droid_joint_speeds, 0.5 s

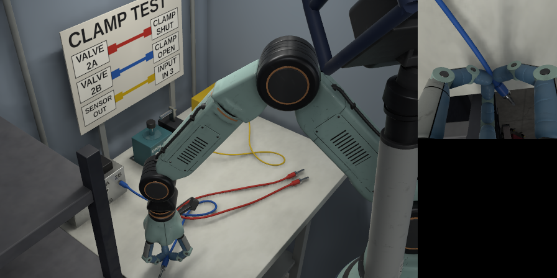R joints -35 31 106 -8 37 -106, 378 282 42, -1 0 -100, -84 55 0, 2, tips 0 -1 131, 12 9 131, -8 6 130. Torso joints 274. Base. Camera -191 727 954, 55 -57 -62, -72 -70 0

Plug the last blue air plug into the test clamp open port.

[0.16, -0.12, -0.04, 0.03, 0.14, 0.39, 1.00, 0.000, 0.000, 0.000, 0.000, 0.000, 0.000, 0.000, 0.000, 0.000, 0.000, 0.000, 0.000, 0.000]
